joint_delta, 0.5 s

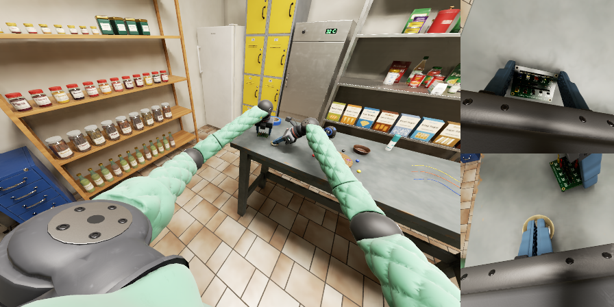R joints 62 -7 -45 54 76 -77 124, 927 311 822, -9 73 -68, 99 13 0, 3. L joints 56 36 -37 76 -139 92 33, 1002 426 816, 35 9 -93, 26 -96 0, 69. Torso joints 548. Camera 135 58 1321, 64 48 -60, 60 -80 0

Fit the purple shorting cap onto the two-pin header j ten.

R498500500499500500498515 L500500500500500500500490
